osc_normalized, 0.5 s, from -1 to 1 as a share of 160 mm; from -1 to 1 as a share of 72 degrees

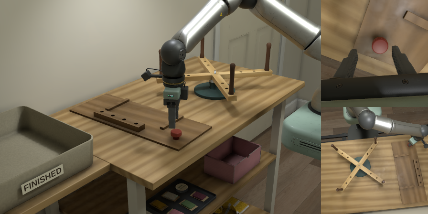R 385 436 81, 0 0 -100, 52 -85 0, 60. Base. Camera -408 1398 687, 60 -68 -41, -75 -66 -2

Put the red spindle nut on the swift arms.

[0.001, -0.081, 0.002, 0.000, 0.000, 0.000, -0.09, 0.000, 0.000, 0.000]
